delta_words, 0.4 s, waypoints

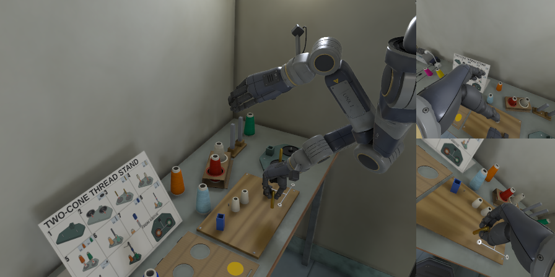R 200 771 889, 1 100 0, -84 1 54, 3, tips 15 36 124, 24 55 125, 6 53 126, -10 40 58, -21 40 52. L 114 413 875, -15 80 58, 98 4 19, 96, tips 15 12 123, 21 -106 124, 4 -106 125, -13 -107 122, -28 -104 102. Base. Camera 865, -1 53 85, 100 2 0

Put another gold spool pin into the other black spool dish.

R right 5 up 20 away 15 tipaway 0 close 3t501512496i499494498m500494497r500500499l500501499 L right 0 tipaway 0 B500500500
